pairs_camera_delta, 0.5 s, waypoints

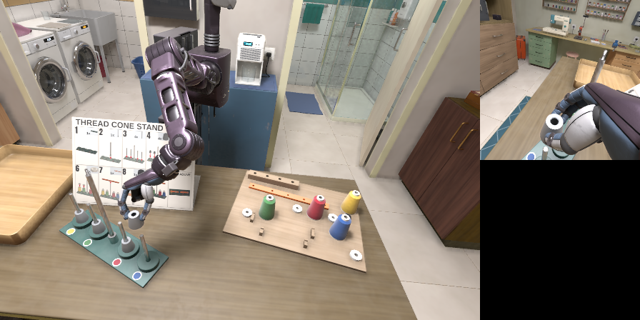R -242 126 574, -14 98 11, -99 -15 4, 21, tips 13 22 105, 20 56 105, 5 56 106, -9 36 47, -18 35 43. Base. Camera 1516, 7 -79 -61

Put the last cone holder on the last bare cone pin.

position x=+3 y=+25 z=+14 rotation rx=+0.0 ry=-0.7 rz=-0.5 grip=-15 thumb thumb_x=+2 thumb_y=+19 thumb_z=-6 index index_x=-1 index_y=-10 index_z=-3 middle middle_x=+0 middle_y=-12 middle_z=-5 ring ring_x=+0 ring_y=+0 ring_z=+0 little little_x=+0 little_y=+0 little_z=+0
